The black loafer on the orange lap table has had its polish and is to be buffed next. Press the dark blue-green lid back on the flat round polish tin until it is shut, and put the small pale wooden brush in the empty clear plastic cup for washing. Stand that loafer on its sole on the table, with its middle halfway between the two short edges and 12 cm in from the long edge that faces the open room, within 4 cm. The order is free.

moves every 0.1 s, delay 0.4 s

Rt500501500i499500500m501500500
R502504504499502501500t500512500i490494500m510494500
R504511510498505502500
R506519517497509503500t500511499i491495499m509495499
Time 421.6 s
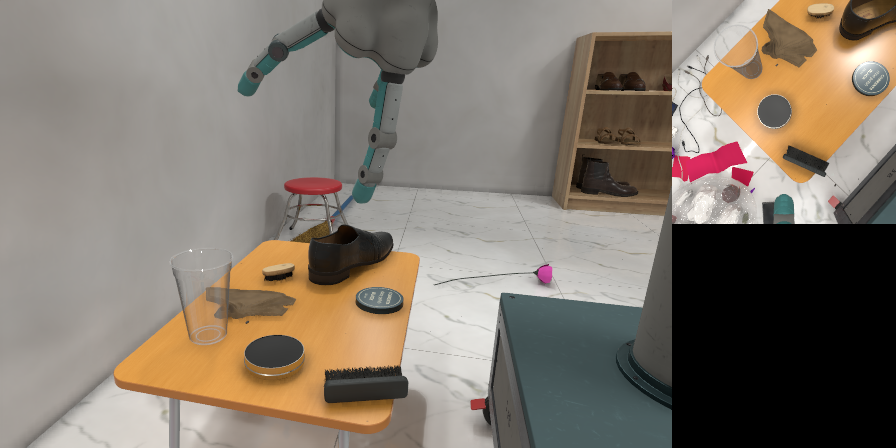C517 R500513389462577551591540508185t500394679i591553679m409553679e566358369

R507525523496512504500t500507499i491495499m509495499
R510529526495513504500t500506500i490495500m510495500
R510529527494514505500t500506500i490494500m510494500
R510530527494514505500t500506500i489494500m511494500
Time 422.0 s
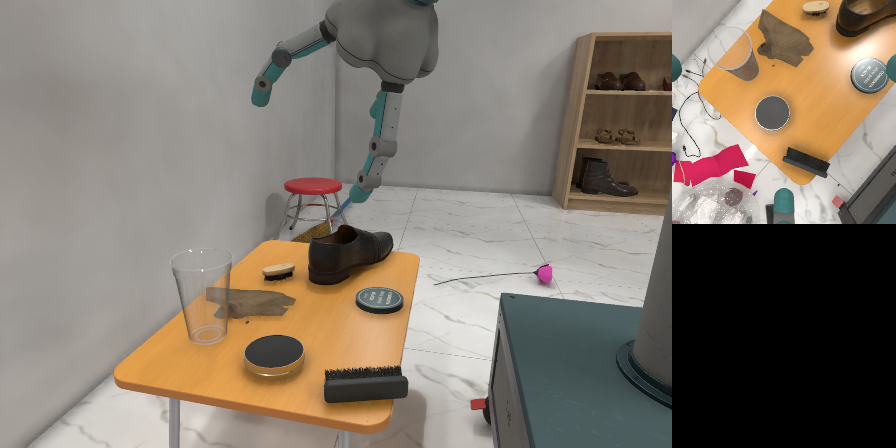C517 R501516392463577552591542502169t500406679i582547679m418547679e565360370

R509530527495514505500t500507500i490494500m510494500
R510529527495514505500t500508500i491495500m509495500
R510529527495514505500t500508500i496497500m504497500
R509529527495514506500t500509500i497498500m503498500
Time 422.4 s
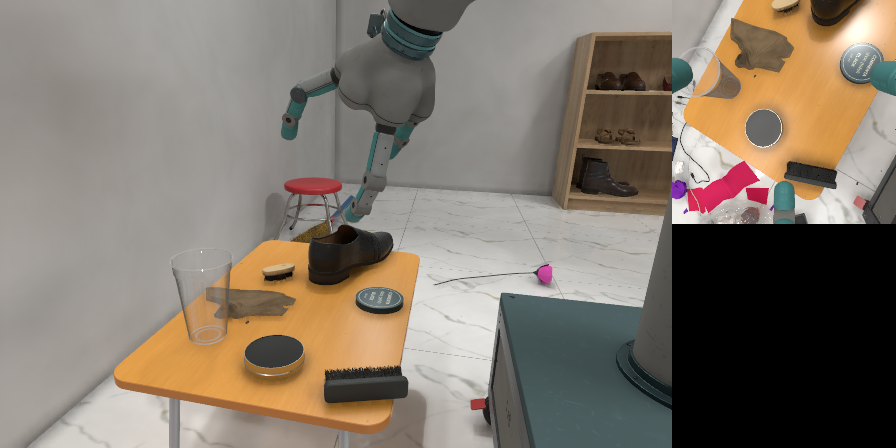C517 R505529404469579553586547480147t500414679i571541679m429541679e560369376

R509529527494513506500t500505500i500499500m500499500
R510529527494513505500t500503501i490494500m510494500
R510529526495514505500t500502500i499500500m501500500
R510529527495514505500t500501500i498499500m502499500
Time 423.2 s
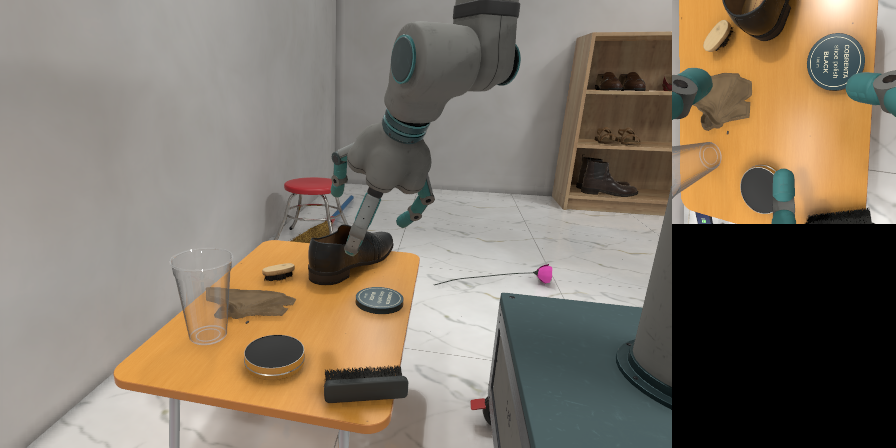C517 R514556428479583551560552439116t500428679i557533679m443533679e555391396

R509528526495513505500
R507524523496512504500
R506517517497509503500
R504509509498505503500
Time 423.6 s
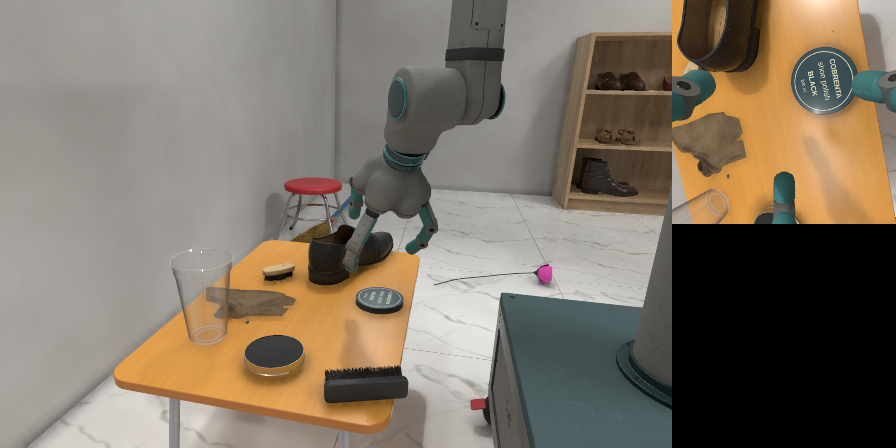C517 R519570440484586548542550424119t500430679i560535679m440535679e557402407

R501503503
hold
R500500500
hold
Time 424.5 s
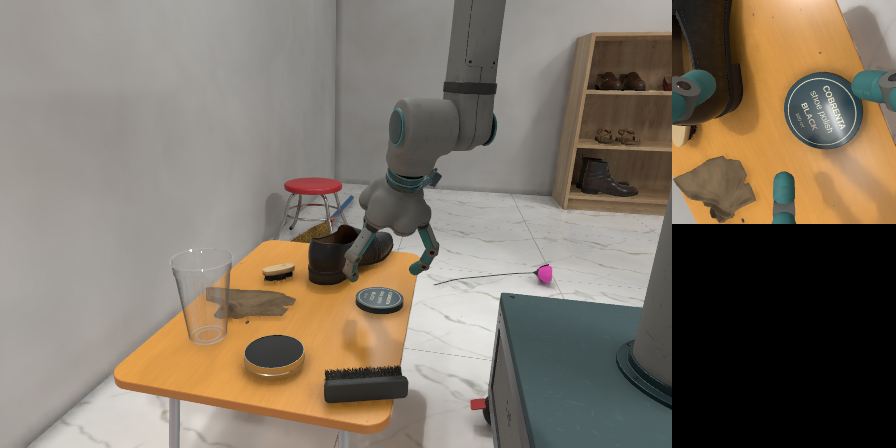C517 R522580449486588545525547415119t500430679i560535679m440535679e560413417

R500515501
R499513500
R499512500
R501509500
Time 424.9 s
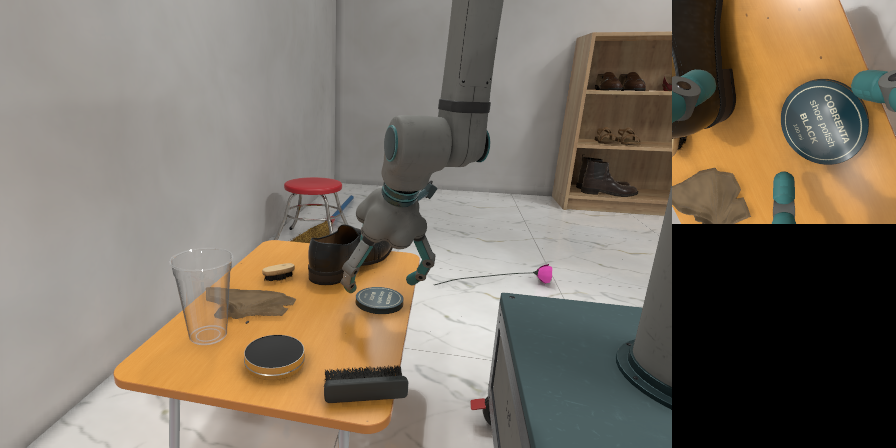C517 R521587451487588545526547415119t500430679i560535679m440535679e560421418

hold
hold
Ri490495500m510495500
Ri487493500m513494500
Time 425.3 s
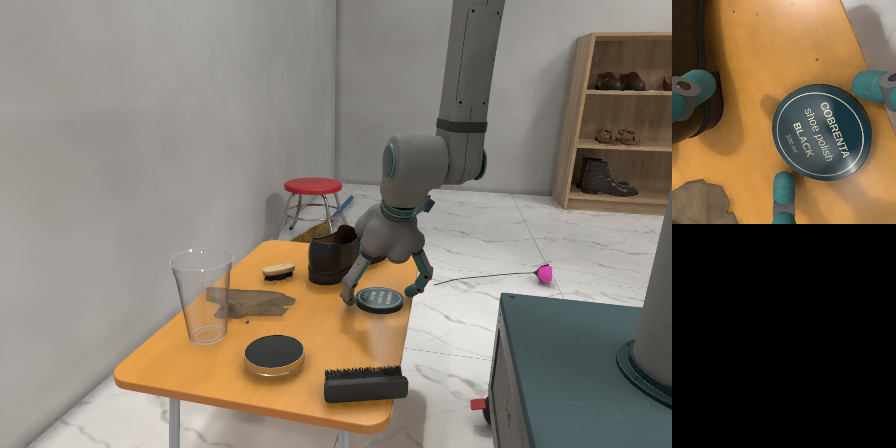C517 R521593452487588545526547416119t500430679i560535679m440535679e561427418

hold
hold
Ri492499500m508499500
hold
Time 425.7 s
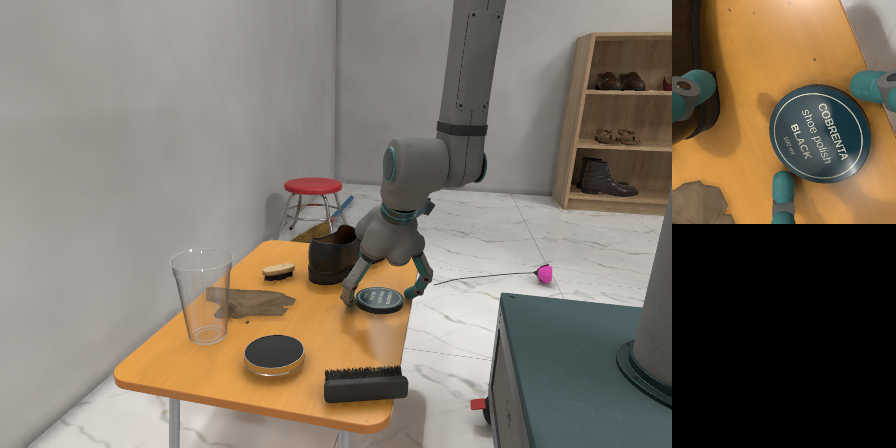C517 R521594452487588545526547415114t500430679i556532679m444532679e561428418

hold
hold
Ri491499499
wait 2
R500490500500499500500
R498480498500497500500
R490476489500495500500
R482477478500494500500
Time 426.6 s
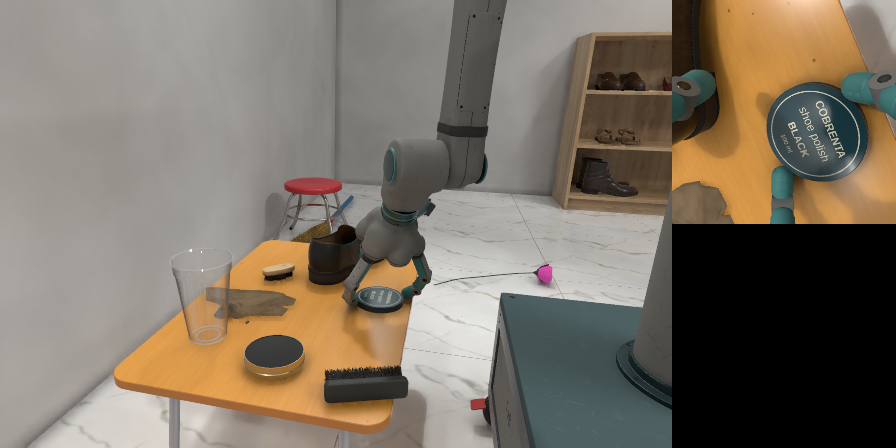C517 R521594452487588545526547415110t500430679i555529680m446529679e561428418

R474482470500494500500
R470487466500494500500
R471490465500494499500
R473491468500494499500
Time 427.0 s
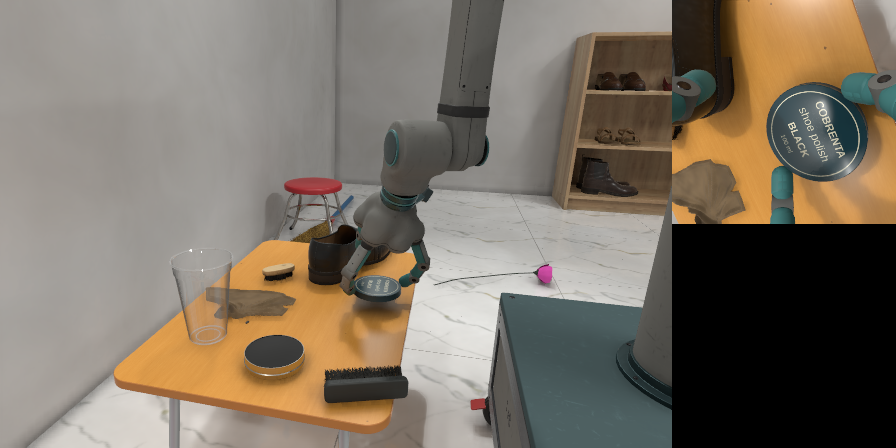C517 R518586448484588544530547417110t500430679i554529679m446529680e560421417

R480493476499496500500
R487495484499497500500
R493497492
hold
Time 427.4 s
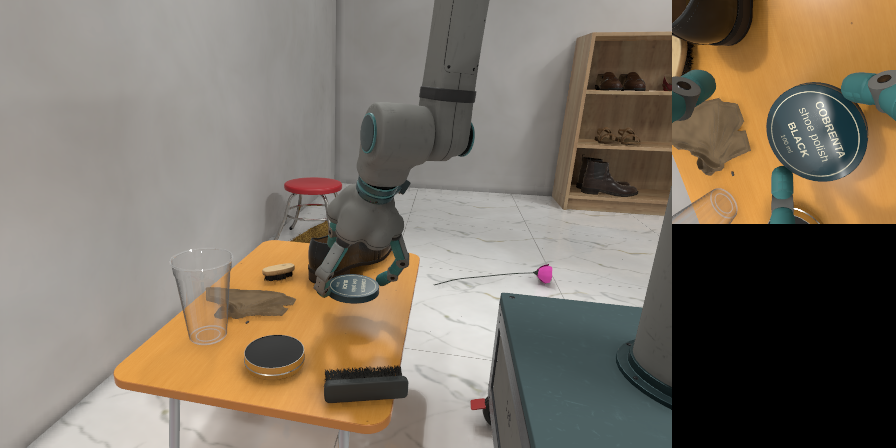C517 R505580433480588543538547420110t500430679i554529679m446529680e554416406

hold
hold
R493501492
R485502483
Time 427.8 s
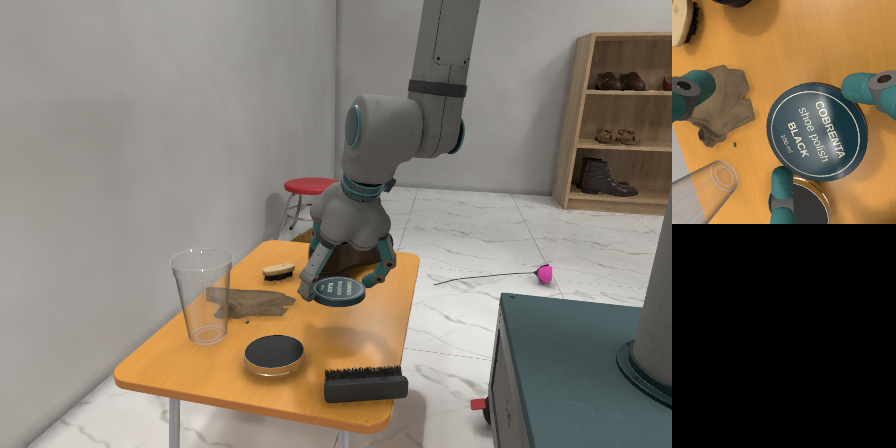C517 R500579427479589541541546422110t500430679i554529679m446529680e552414400

R480503478
R477504476
R476504474
R476503474500500501500
R477503474
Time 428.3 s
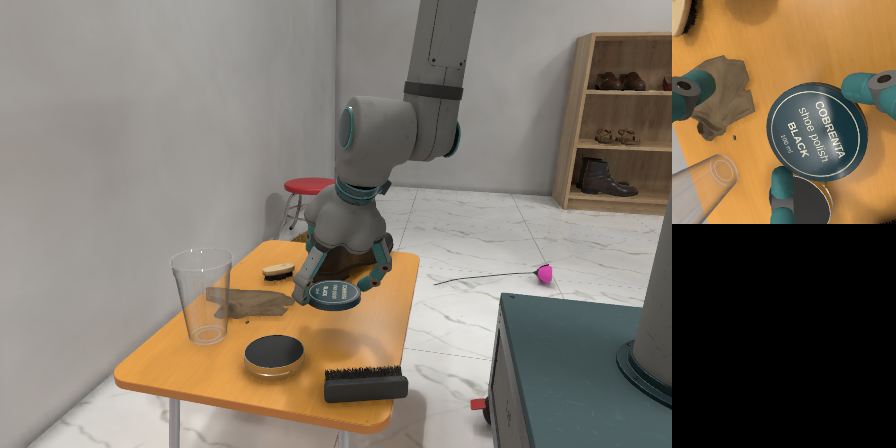C517 R497579424479589541541546422110t500430679i554529679m446529680e550415397

R477504475
R479506477
R482509481
R489512488
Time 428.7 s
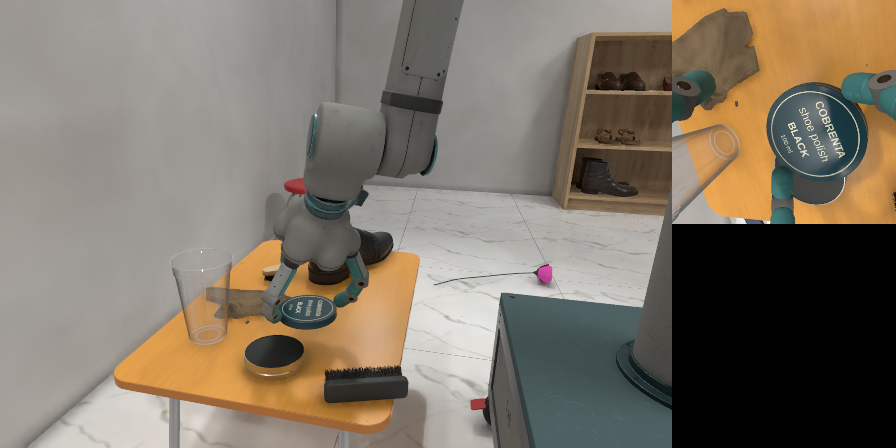C517 R487581413479589541541546421110t500430679i554529679m446529680e547420387

R496514495
R499509499
hold
hold
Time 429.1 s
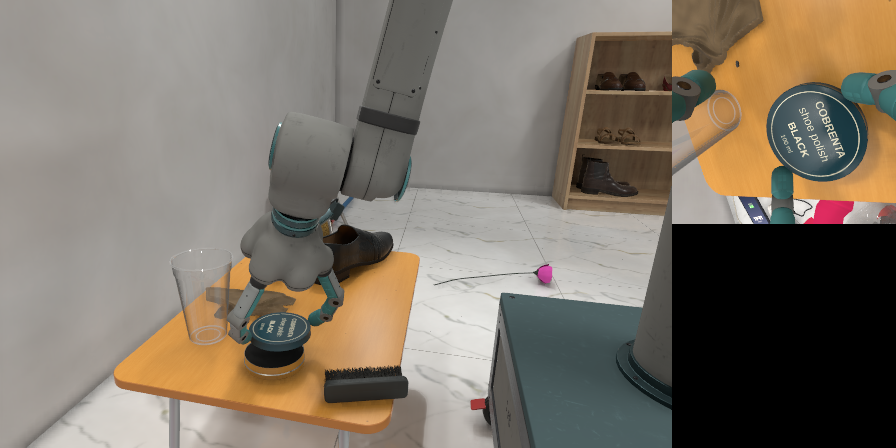C517 R478584403479589541541547421110t500430679i554529679m446529680e545426378

hold
R500501500
R499503500
R500505500
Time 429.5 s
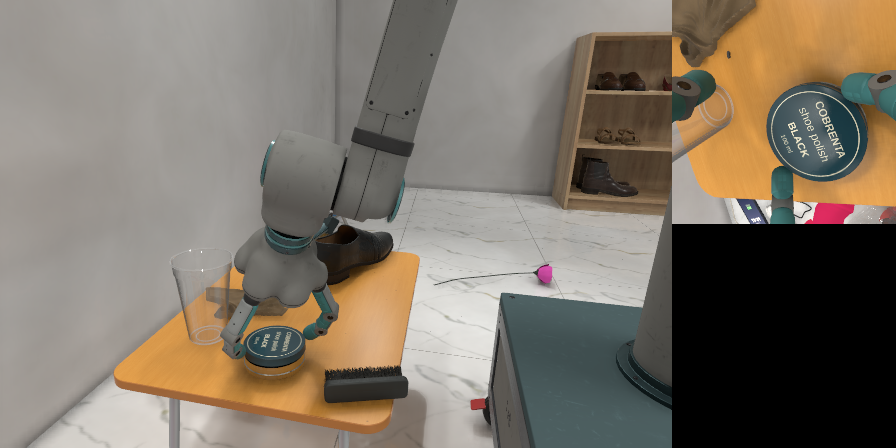C517 R477588401478588541541547421110t500430679i554529679m446529680e546431377

R500506499
R500507499
R500506500
hold
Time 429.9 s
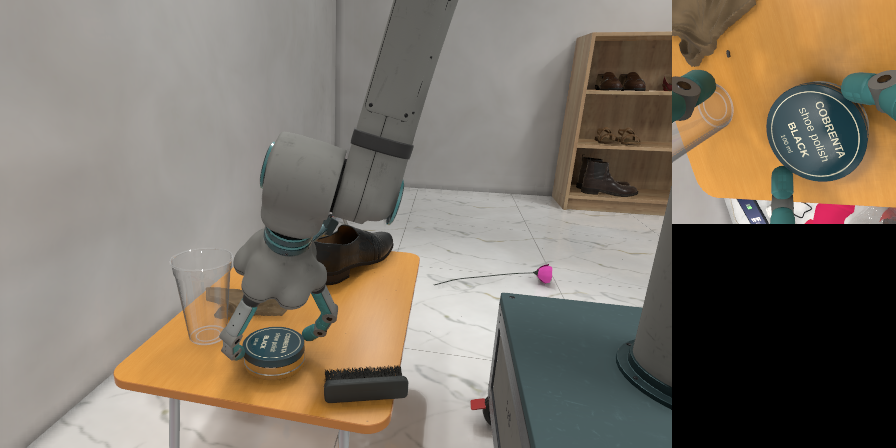C517 R476589401478588541541547421110t500430679i554529679m446529680e546432377

hold
Ri508505500m492505500
Ri514508499m486508499
Ri515509500m485509500
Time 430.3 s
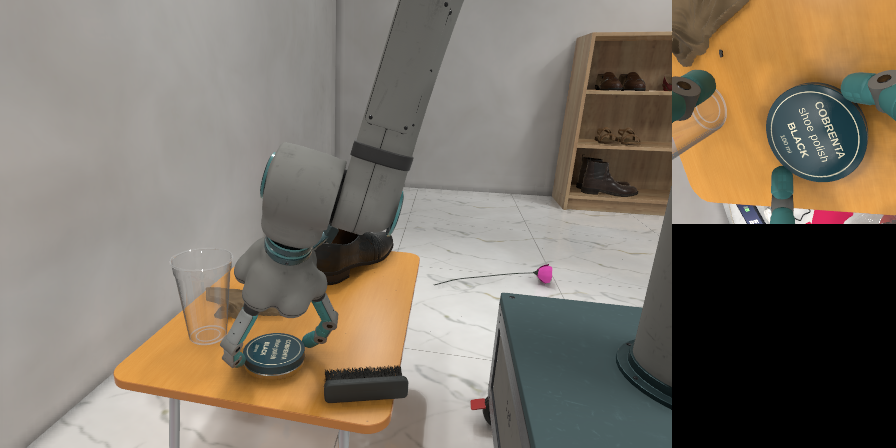C517 R477591401478588541541547421109t500430679i554529679m446529679e546435377

Ri507504499m494504499
Ri497500500m503499500
Ri493498500m507498500
R500500500i494498500
Rm503499500
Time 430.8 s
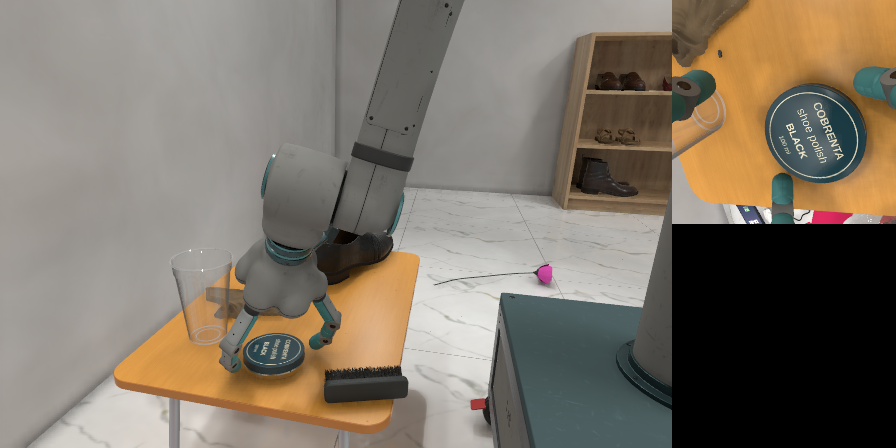C517 R477592401478588541541547421126t500430679i565536679m435536679e546435377

hold
hold
hold
R500497499m501500500
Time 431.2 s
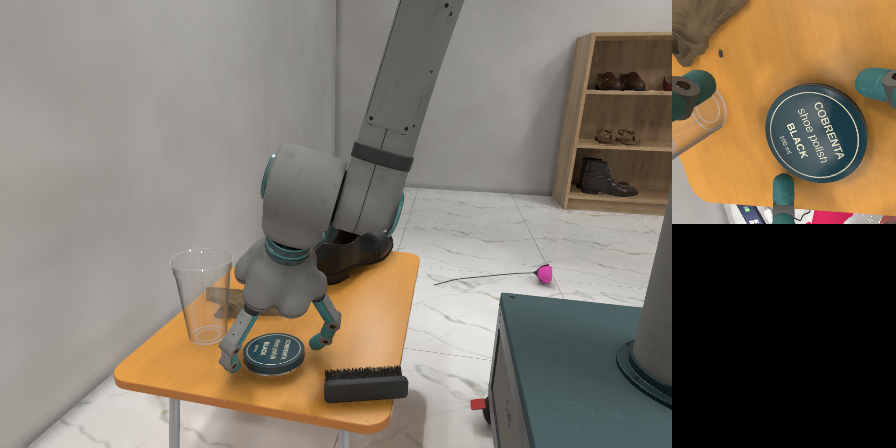C517 R477592401478588541541547421122t500430679i562536679m438536679e546435377

R500495499
R500496499
hold
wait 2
Ri489494500m511494500
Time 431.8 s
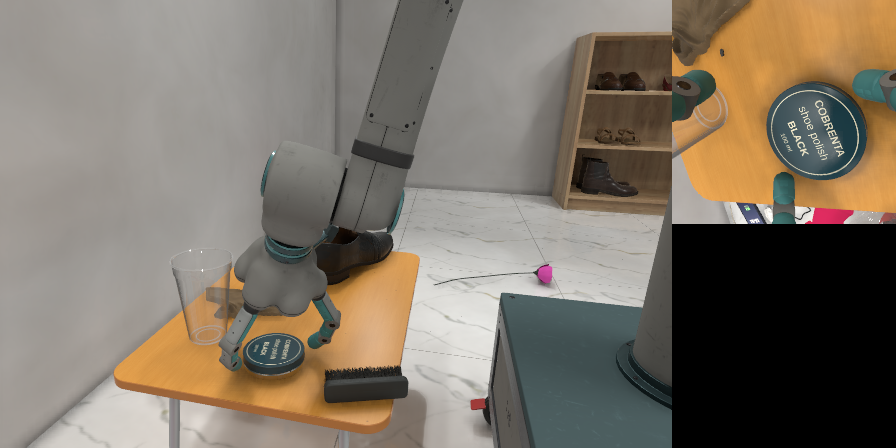C517 R477591401478588541541547421121t500430679i561535679m439535679e546434377

Ri487493500m513492500
R500499500i488493500m513492500
Ri489494500m512493499
Ri487494499m514493498
Ri486495499m515494498
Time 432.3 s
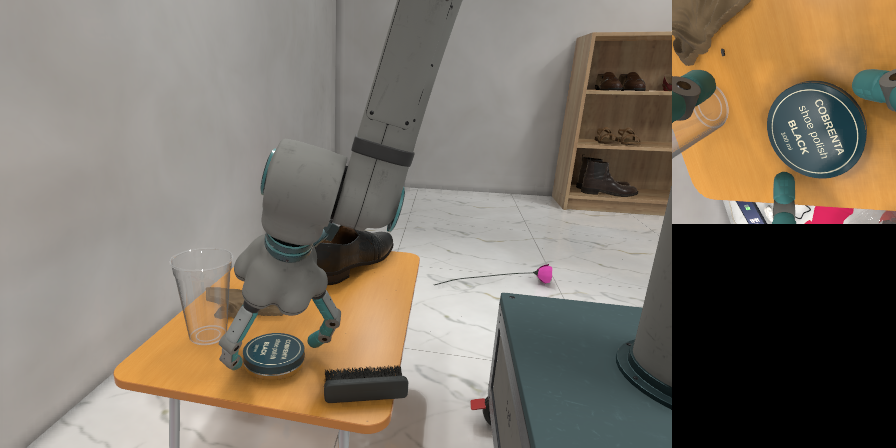C517 R477590401478588541541547421118t500430679i559534679m441534679e546434377

Ri484497498m516496497
Ri482499497m518498496
Ri480501496m520500496
Ri480502496m520502496
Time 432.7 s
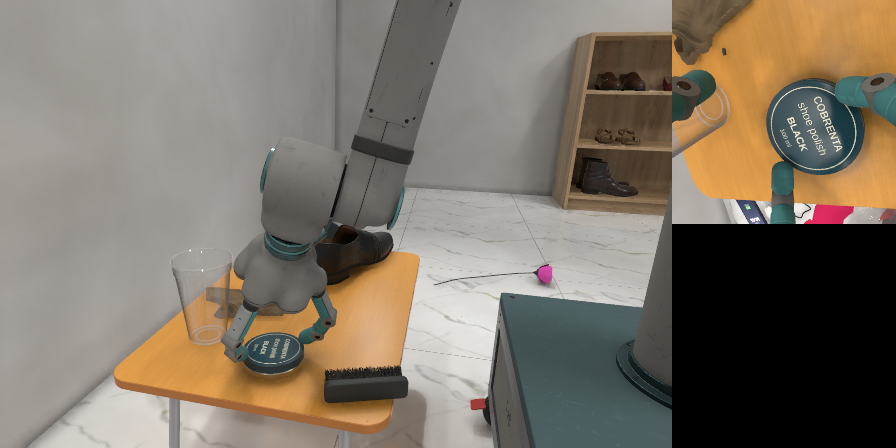C517 R477590401478589541541547421101t500430679i550526679m451526679e546433377

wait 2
R501505500
R501509500
R501513500i491499499m506499499
R502515501i485499499m508500499
R502515502i482503499m510501500
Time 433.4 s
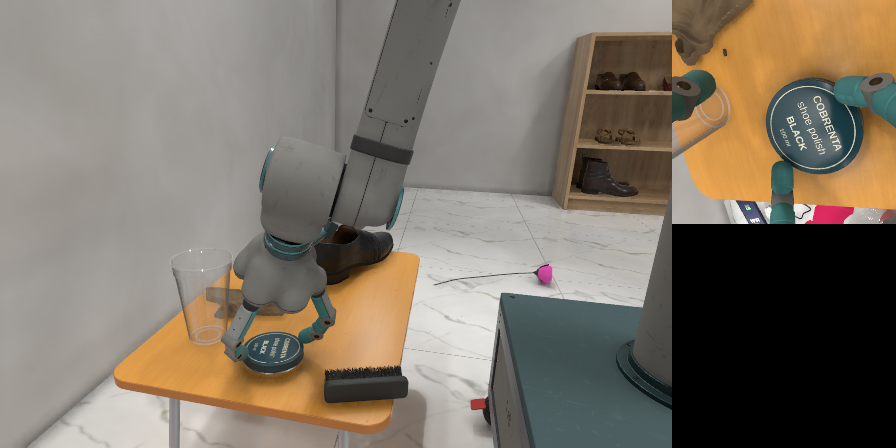C517 R476590401478588541541547422101t500430679i550526680m452526679e546433377

Ri483504500m513505501
Ri484505501m512507502
R503512504i485505501m512507502
R503507504
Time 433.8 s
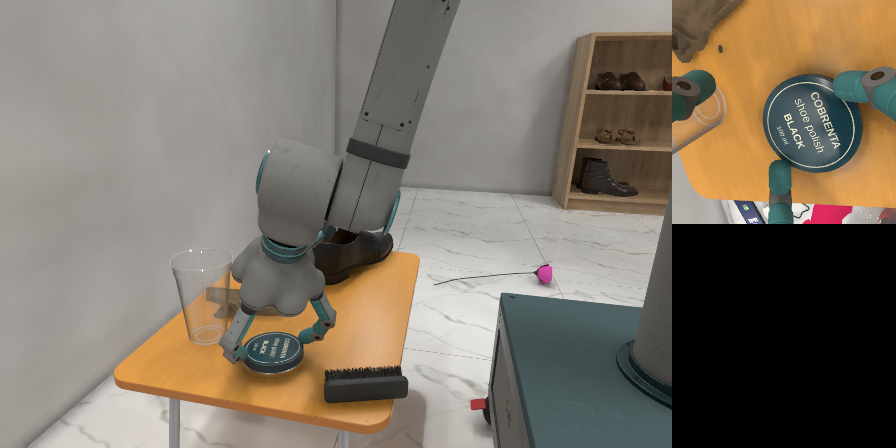C517 R476591400479589541541545421099t500430679i553522678m453522678e546435376

R504502504501500501500
R503496503
R502491502i486501497m503502497
R500487500i483499497m501502497
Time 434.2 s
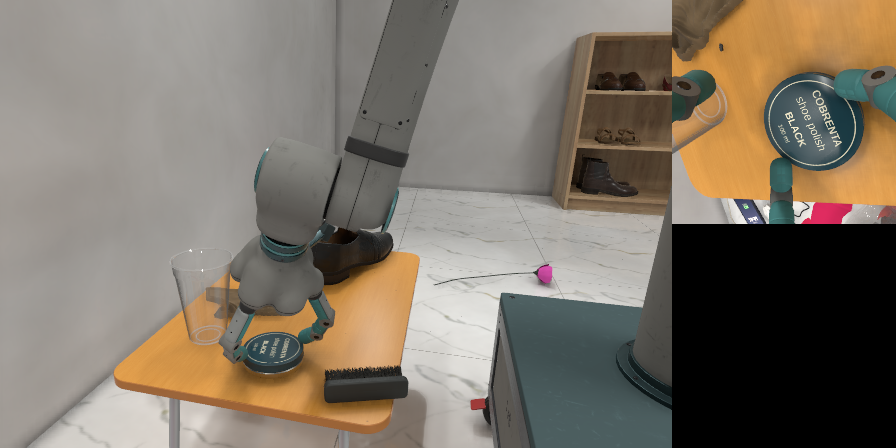C517 R476590400479589540541545421099t500430679i553523679m455523679e546434376

R499486500i482498497m499499498
R500491500i483496496m506496497
Ri485494496m512493498
R500499500i488492496
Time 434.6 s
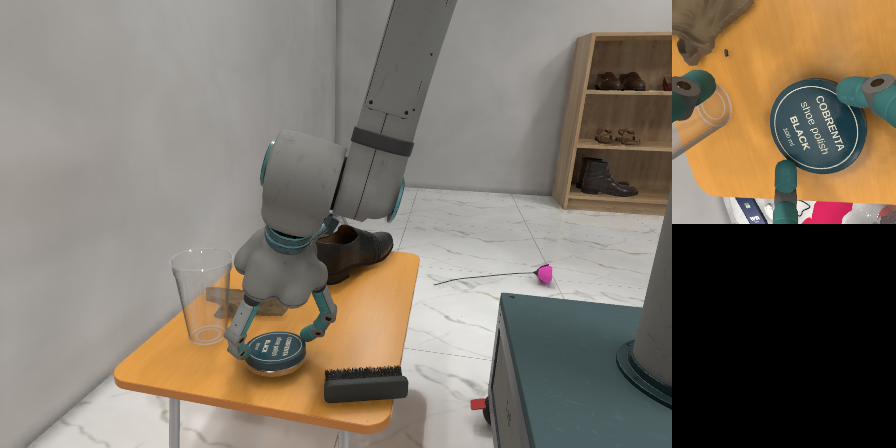C517 R477588401479589541541546421103t500430679i549528680m451529681e545431377

hold
hold
hold
R500506500
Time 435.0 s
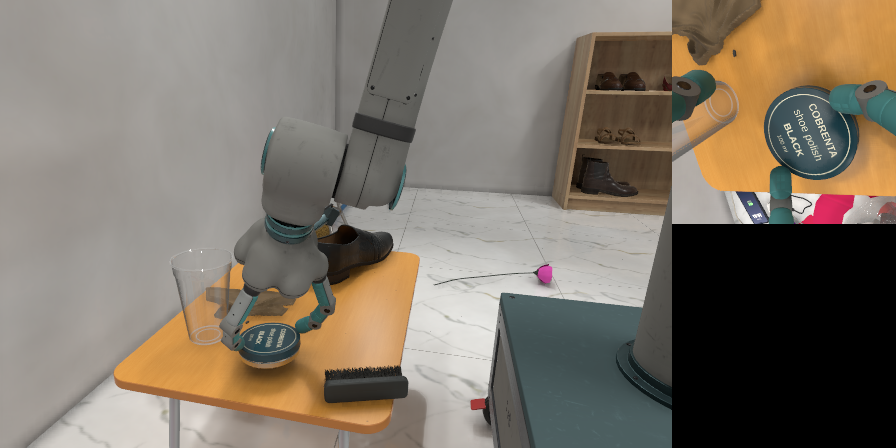C517 R477585401478589541541546421102t500430679i542526679m445528679e545427377

R500512500
R501513500
R499509500
hold
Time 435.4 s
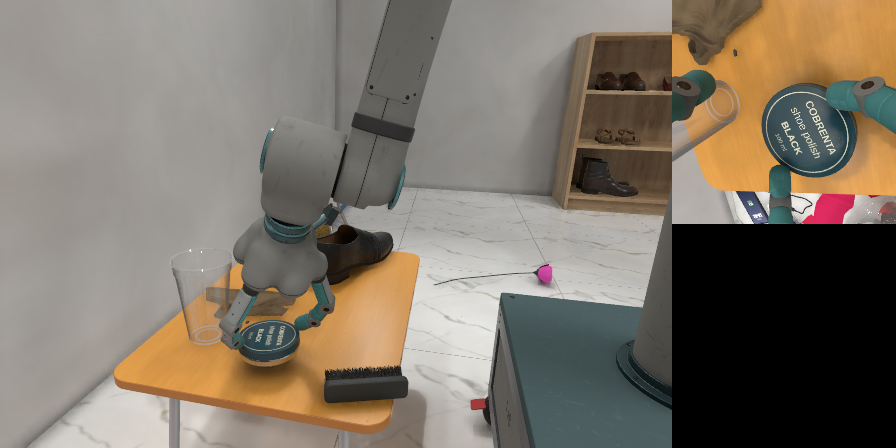C517 R477585401478589541541546421100t500430679i544523679m446527680e545427377

hold
hold
Ri512507500m490506500
Ri514508502m486508500
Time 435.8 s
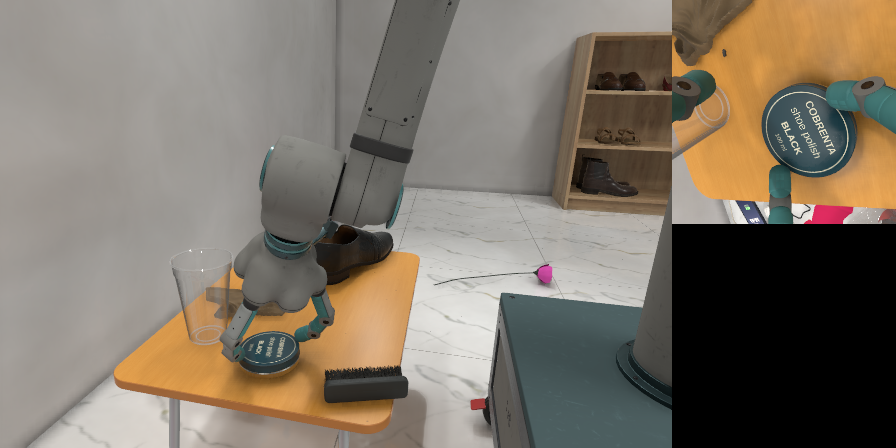C517 R477590401479589541541546421100t500430679i544523679m446526679e546433377

Ri515508502m485509500
Ri513508500m491506499
Ri507505498m502502499
Ri503503498m506500499
Ri500501499m506500500
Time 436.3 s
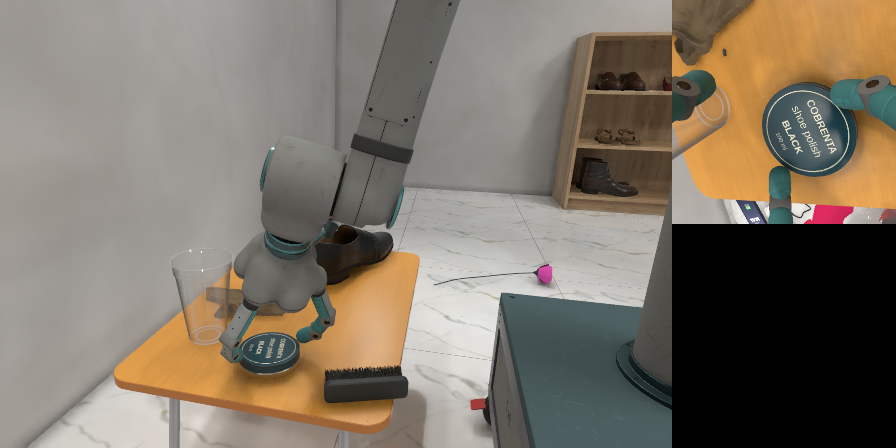C517 R477590401478589541541546421109t500430679i550527679m440529680e546433377

Rm504500500
R500500500
hold
hold
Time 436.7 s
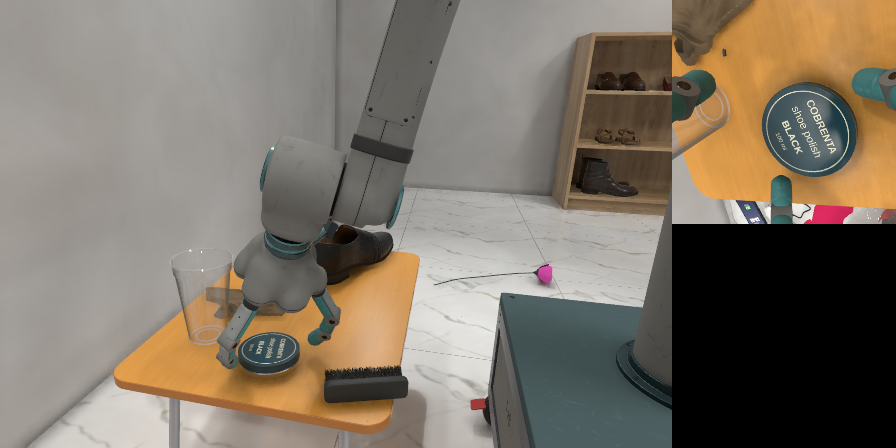C517 R477590401478589541541546421123t500430679i562534679m435535679e546433377

R500489500500499499500t500494500i505504500m495503500
R501478502500497499500t500482500i515510500m485509500
R505473515499495498500i516510500m484510500
R514476530499494496500t500486500
R517481540499494496500
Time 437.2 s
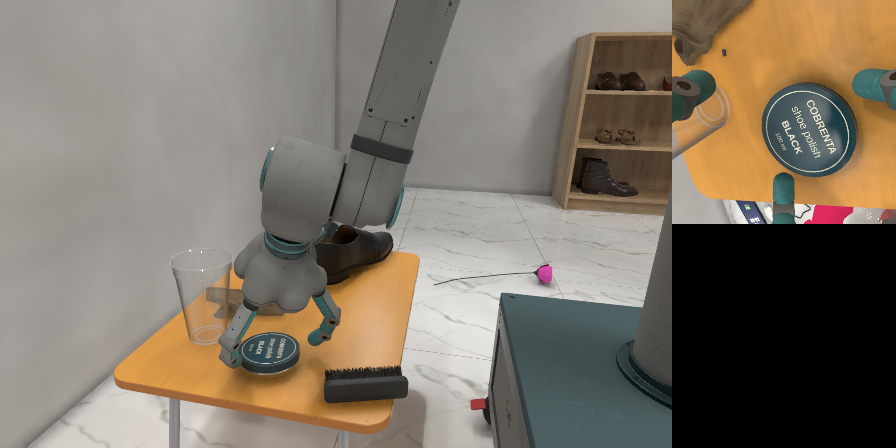C517 R477589401479589541541546421121t500430679i561534679m439535679e546433377

R520488546499494496500
R521491549499494496500
R520491549499493496500
R520491549499494496500
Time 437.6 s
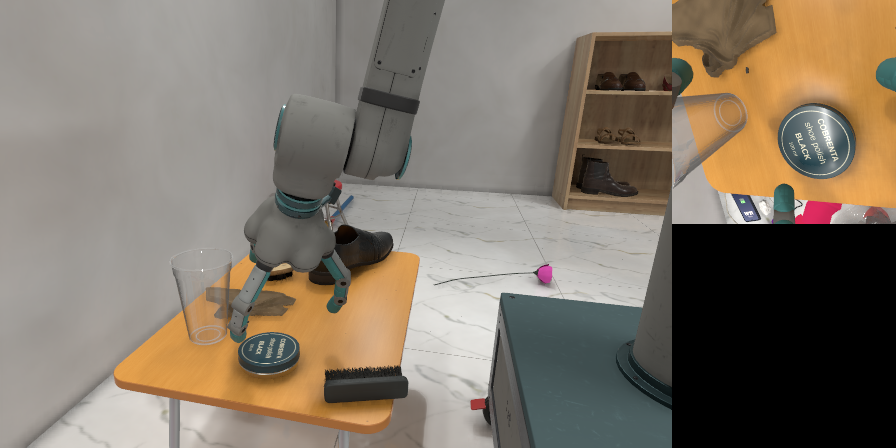C517 R480578410478590539549544425158t500411679i577544679m423545679e545420383

R521492549499494496500
R520491549499494496500e510488541
R520491549499494496500
R520491549499494496500
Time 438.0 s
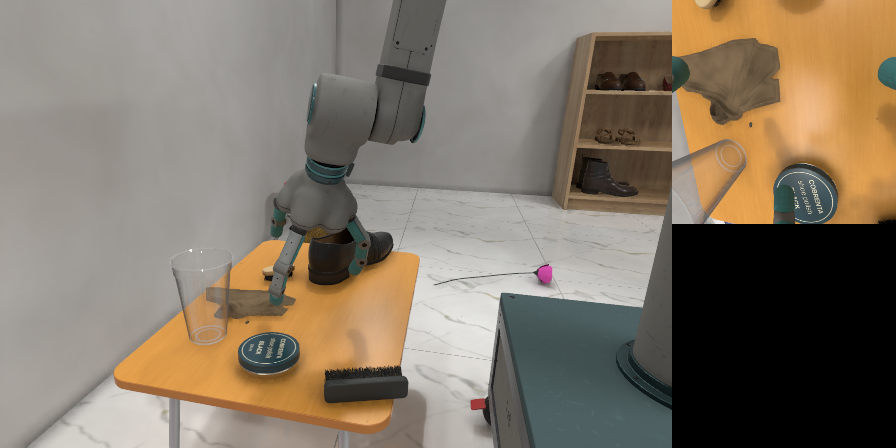C517 R489574431480592535559540430160t500410679i577545679m423545679e548412401

R520491549499494496500
R519490549500494497500
R520491548500494497500
R520492546499494496500
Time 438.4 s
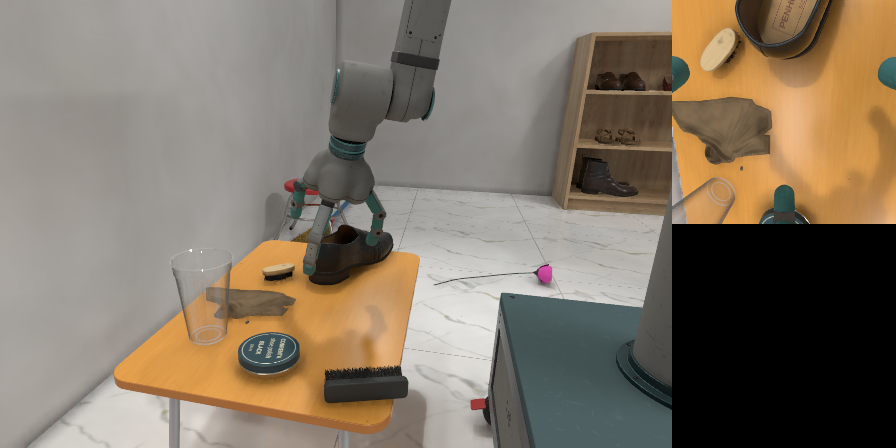C517 R498571452482593532568535435160t500410679i577545679m423545679e553406419

R517492544499495497500
R514494533500496498500
R510496522500497498500
R505498511
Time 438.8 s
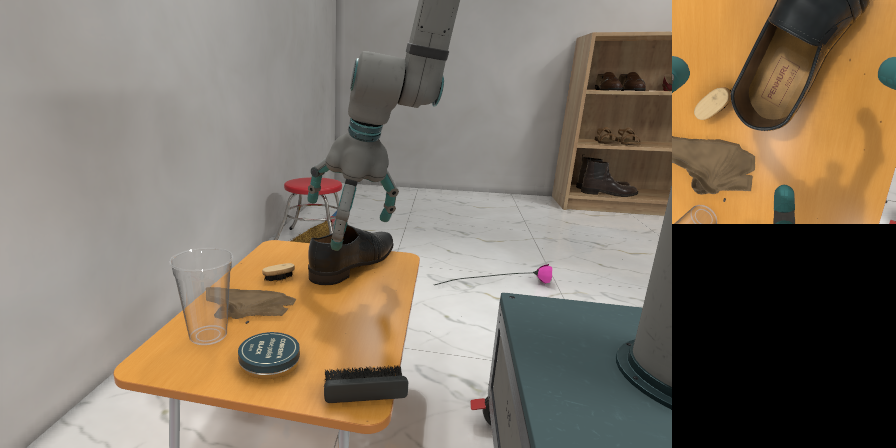C517 R507567474484594529575531442160t500410679i577545679m423545679e560403434

hold
hold
hold
R500508499
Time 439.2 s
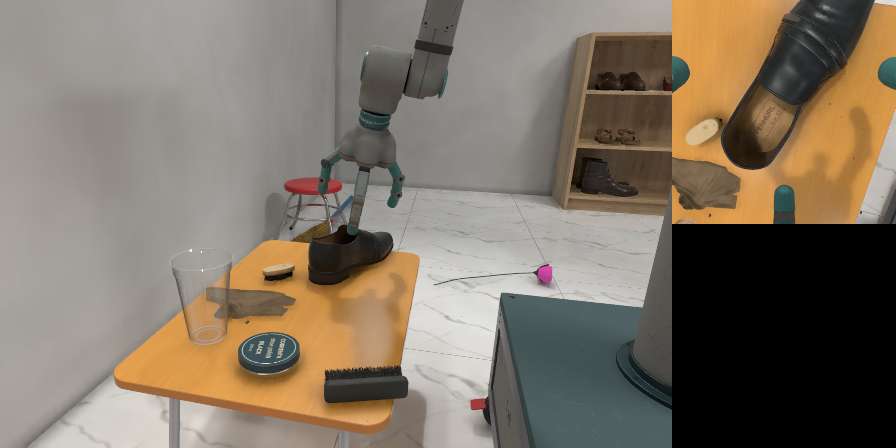C517 R512565487485595527580528446160t500410679i577545679m423545679e565400443

R499517499501501499500
R499524498
R498526500
R500529500
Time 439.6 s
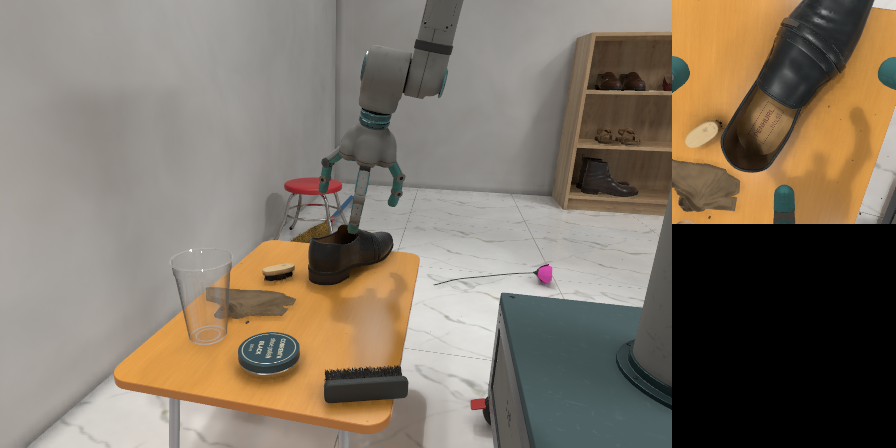C517 R512564487485595527580528446160t500410679i577545679m423545679e565400444

R500529500
R500529500
R499528500
R499522501
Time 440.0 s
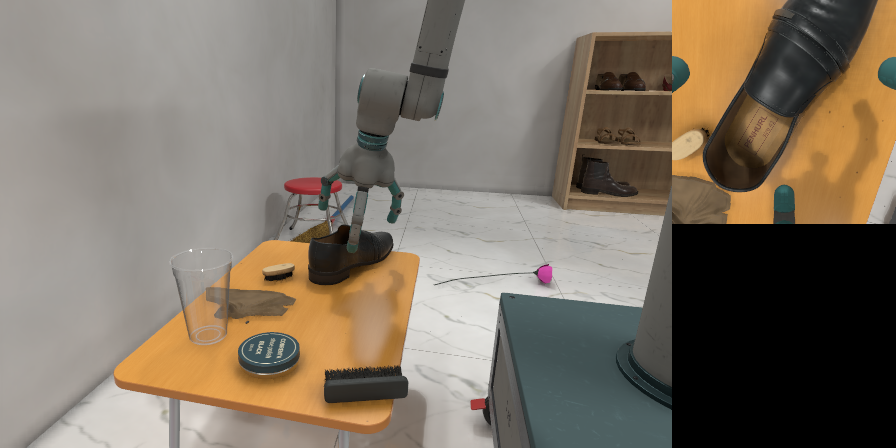C517 R512576487487595528580527446160t500410679i577545679m423545679e563410443

R500517500
R499508501
R500503500
hold
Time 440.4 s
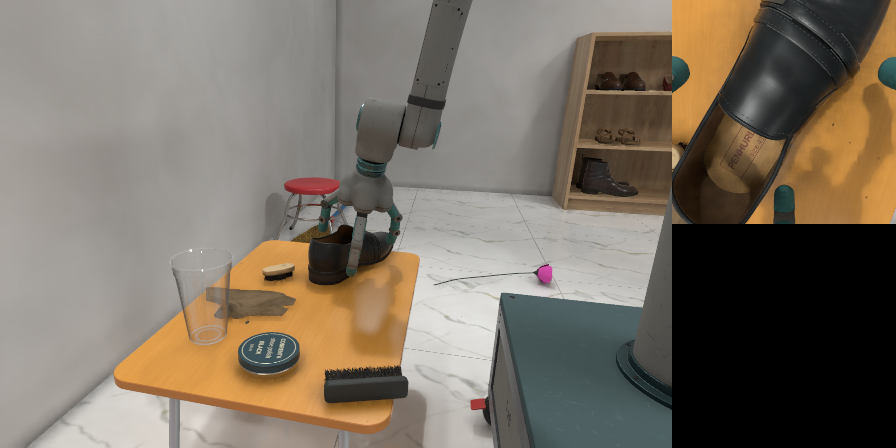C517 R512589486487595528580527446160t500410679i577545679m423545679e563423443

hold
Rt500510501i491495501m500499500
Rt500522503i485491502m515491502
Rt500522503i485491502
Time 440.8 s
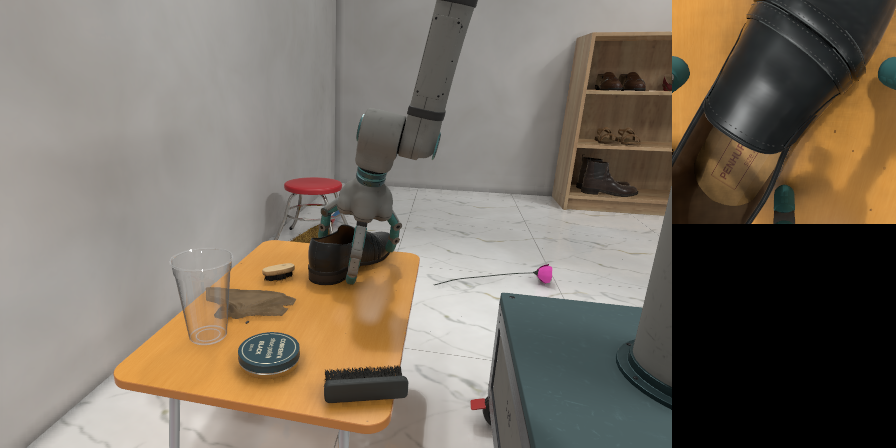C517 R512592487487595528579527446160t500410679i577545679m423545679e563428442

Rt500521501i485491501m515491502
Rt500513499i485491500m515491500
Rt500514499i485491499m515491500
Rt500517498i486490499m515491499
Rt500524497i487488499m515491498
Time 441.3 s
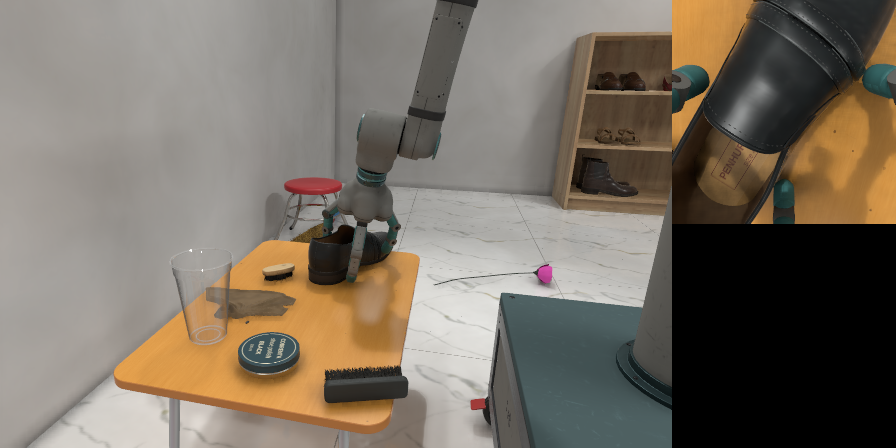C517 R512592487486595528579527446130t500428682i565538680m433539680e564428442

Rt500525496i488486498m514490497
Rt500525496i489485498m513488497
Rt500525496m511484497
Rt500525496m509483497
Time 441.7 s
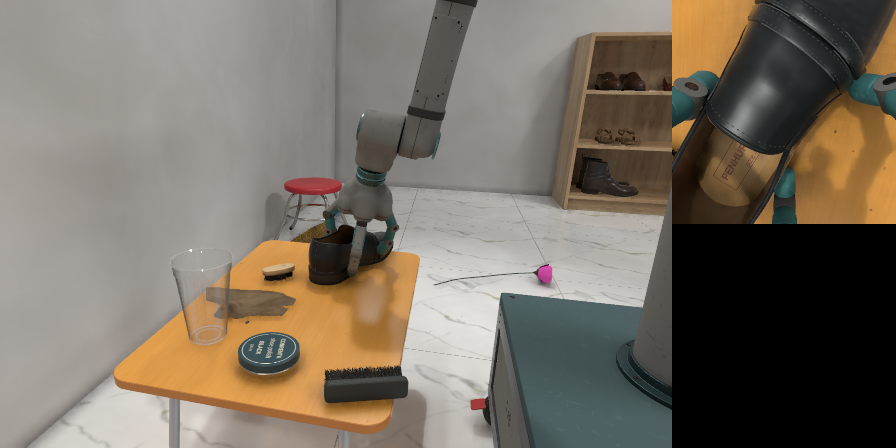C517 R512592487486595528579527446110t500434682i556535681m447532681e563428442

R501500499
R501492499500498501500
R500483498500496501500
R498477490500494501500
R497477478499493500500t500515496i495488499
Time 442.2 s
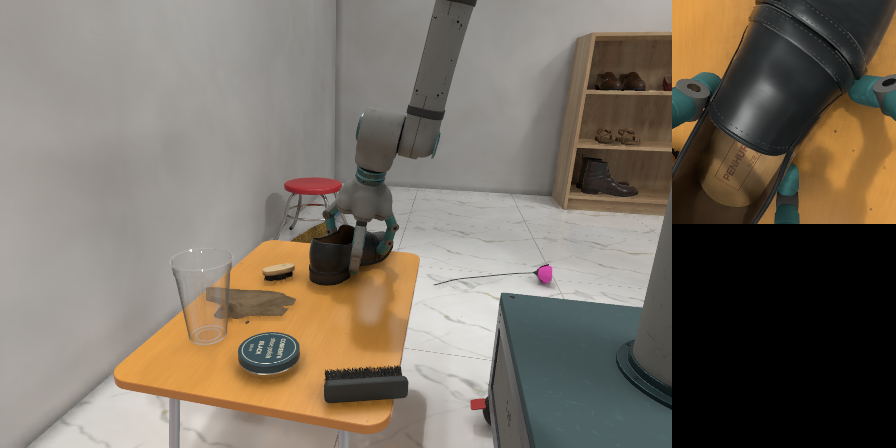C517 R512591487487595528580527446106t500436682i555536681m452532680e563427442

R497486464499492500500t500517496i499492500m509482497
R496495457500492500500t500519496i498493500m509482497e500492483
R498501453499492500500t500525495i497495499e498497481
R497502453499492500500t500526495i496494499m509483497e499498480
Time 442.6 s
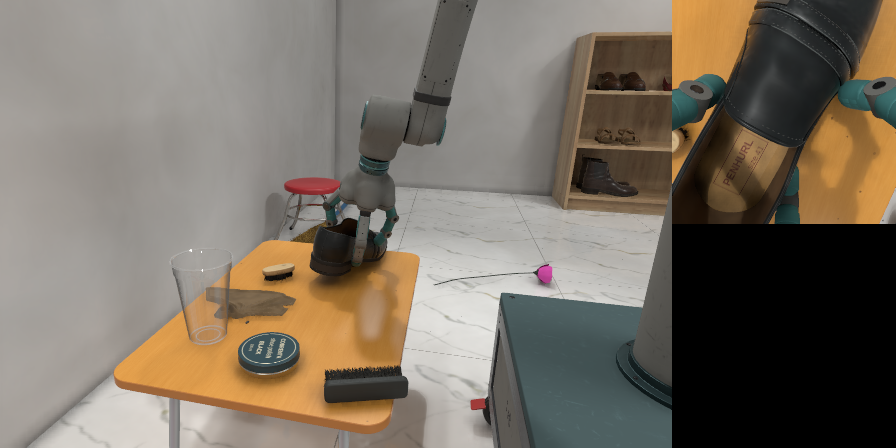C517 R512584483484595528583528452098t500439681i548530680m452533680e565421442

R497502452499492501500i496493499e499499479
R497502452499492501500e499500479
R497502456498493500500e499500479
R497502460498494500500e500501482
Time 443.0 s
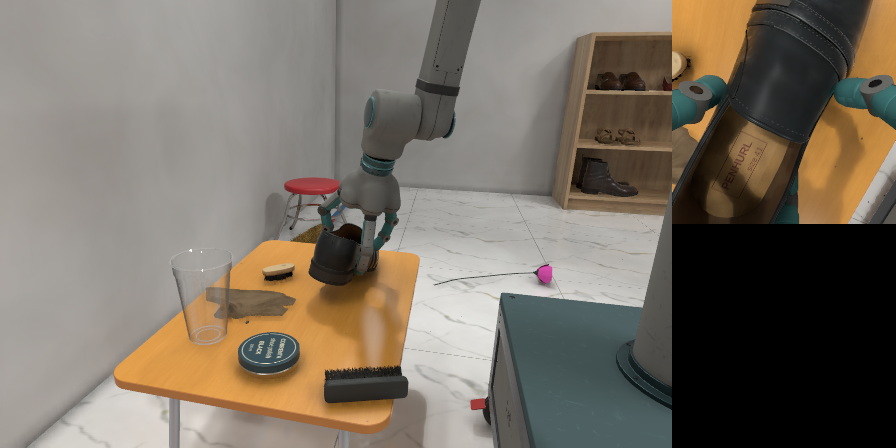C517 R511583464482595526589527462097t500440680i548528680m451532681e565416434

R497501469498495501500e501501487
R498501478497496501500t500511497
R497501489t500517496
Rt500521495
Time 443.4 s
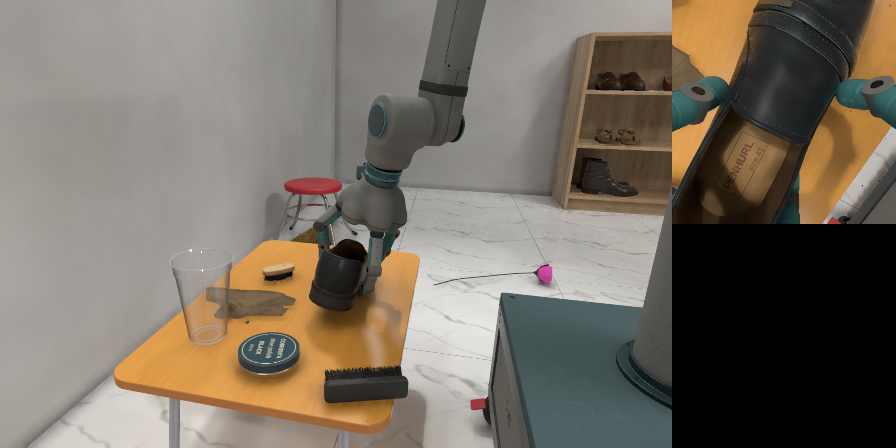C517 R510583444479595525592527473097t500441680i548529680m451534681e562415424

Rt500525495m508483497
Rt500526494m507483497
R498500501t500525494i497489499m503487498
R499504500
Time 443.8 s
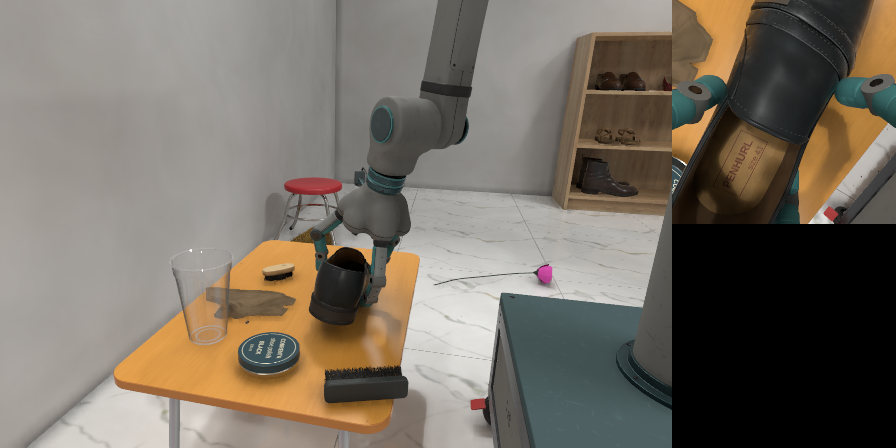C517 R510584436478595523594527477097t500439680i549528680m452532681e561415419

R499509500498500501500
R499512500
R500514500t500507500
R501516500497500502500t500513499
